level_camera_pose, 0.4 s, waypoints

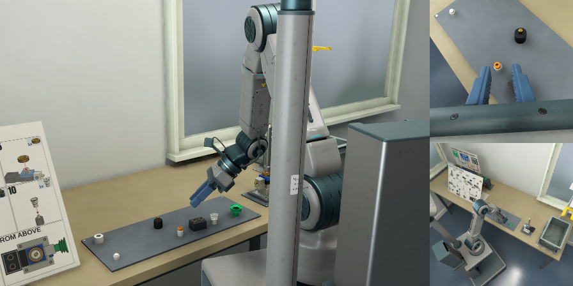R -52 511 1143, -69 71 -10, -7 7 99, 27. Base. Camera 610, 0 29 96, 100 -1 0
R487628536431571490493507599027 B500500500

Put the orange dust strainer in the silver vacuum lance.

R480637531428568490486500599027
